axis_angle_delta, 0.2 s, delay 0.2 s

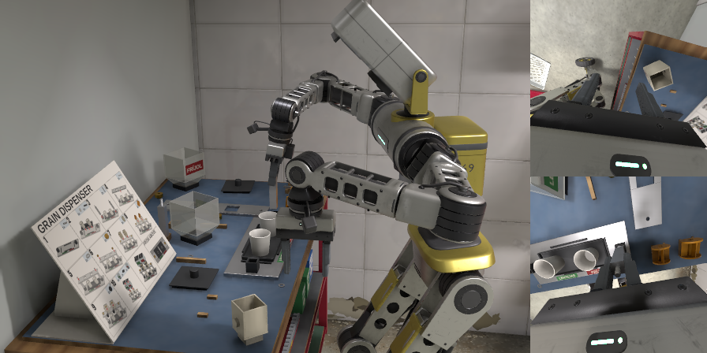R 366 -246 936, 17 -5 -98, -26 -97 0, 19. L 344 370 977, 0 0 -100, 96 -27 0, 66. Base. Camera 484 1582 1628, -5 -94 -35, -100 6 -3

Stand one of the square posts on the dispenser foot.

right position: -0.3 0.0 -0.9; rotation: 0.63 0.62 0.48 0.1; gripper: 0.0
left position: 0.0 0.0 0.0; rotation: 0.71 -0.69 0.11 0.1
base: 0.0 0.0 0.0
